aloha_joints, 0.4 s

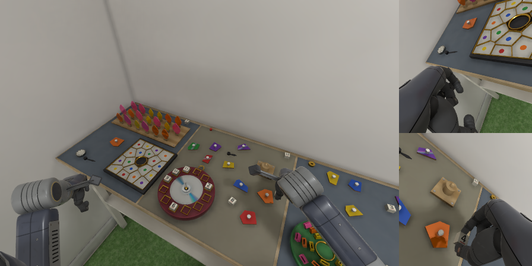R joints 51 39 -79 110 8 -93 56, 485 -217 845, 1 0 -100, 93 -36 1, 7, tips 15 30 124, 16 60 125, 7 45 63, -10 43 56, -22 42 51. L joints 101 17 -67 114 16 -83 5, 385 413 839, 0 0 -100, -86 -50 0, 25, tips 16 -19 106, 16 -75 107, 6 -44 74, -10 -40 66, -21 -39 60. Torso joints 542. Base. Camera 115 -13 1413, 74 12 -66, 14 -99 -2
[1.759, 0.302, -1.176, 1.989, 0.281, -1.450, 0.087, 0.26, 0.016, -0.019, 0.106, 0.016, -0.075, 0.107, 0.006, -0.044, 0.074, -0.010, -0.040, 0.066, -0.021, -0.039, 0.060, 0.898, 0.681, -1.384, 1.914, 0.134, -1.625, 0.983, 0.07, 0.015, 0.030, 0.124, 0.016, 0.060, 0.125, 0.007, 0.045, 0.063, -0.010, 0.043, 0.056, -0.022, 0.042, 0.051, 0.542, 0.000, 0.000, 0.000]

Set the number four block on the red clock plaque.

[1.759, 0.301, -1.177, 1.989, 0.281, -1.450, 0.087, 0.27, 0.016, -0.018, 0.107, 0.016, -0.075, 0.107, 0.006, -0.044, 0.075, -0.010, -0.040, 0.067, -0.021, -0.039, 0.060, 0.460, 0.687, -1.329, 1.879, 0.045, -1.840, 1.251, 0.00, 0.016, 0.046, 0.119, 0.018, 0.045, 0.120, 0.007, 0.045, 0.063, -0.010, 0.043, 0.056, -0.021, 0.042, 0.051, 0.542, 0.000, 0.000, 0.000]
